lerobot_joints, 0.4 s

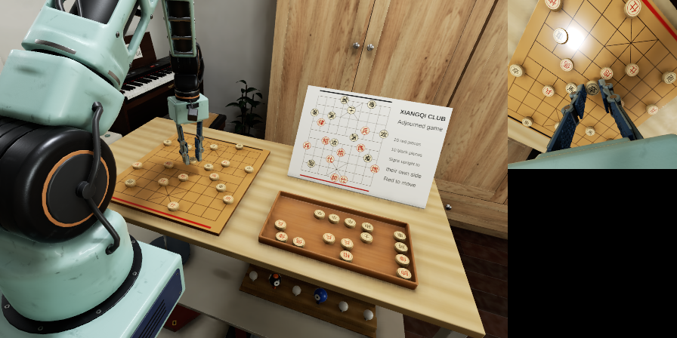R joints -1 44 18 98 -19 41 -24, 531 128 853, 0 0 -100, -80 60 0, 28. Torso joints 364. Base. Camera -115 -260 1306, 80 23 -55, 32 -95 6
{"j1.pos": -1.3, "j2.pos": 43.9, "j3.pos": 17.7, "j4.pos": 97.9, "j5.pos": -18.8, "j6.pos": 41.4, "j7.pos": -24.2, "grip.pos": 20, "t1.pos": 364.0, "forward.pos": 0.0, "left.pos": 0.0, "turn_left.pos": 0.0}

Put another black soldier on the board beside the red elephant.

{"j1.pos": -7.7, "j2.pos": 49.0, "j3.pos": 16.8, "j4.pos": 92.8, "j5.pos": -19.3, "j6.pos": 40.9, "j7.pos": -19.3, "grip.pos": 0, "t1.pos": 364.0, "forward.pos": -0.1, "left.pos": -0.2, "turn_left.pos": 0.0}
